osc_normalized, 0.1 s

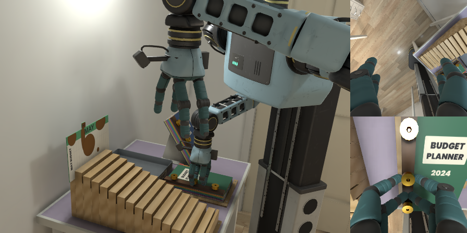R 153 -142 60, 0 0 -100, -68 -73 0, 19, tips 19 -18 131, 19 17 131, -19 6 127, -19 -8 127. L 416 219 443, 0 0 -100, 0 -100 0, 112, tips 19 66 131, 19 -66 131, -19 -66 131, -19 66 131. Base. Camera 681 778 663, -39 -86 -33, -92 40 6

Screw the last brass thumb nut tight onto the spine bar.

[0.005, 0.002, 0.000, 0.005, 0.005, -0.104, 0.93, 0.000, 0.000, 0.000, 0.000, 0.000, 0.000, 0.000, 0.000, 0.000, 0.000, 0.000, 0.000, 0.000, 0.000, 0.000, 0.000, 0.000, 0.000, -1.00, 0.000, 0.000, 0.000, 0.000, 0.000, 0.000, 0.000, 0.000, 0.000, 0.000, 0.000, 0.000, 0.000, 0.000, 0.000]
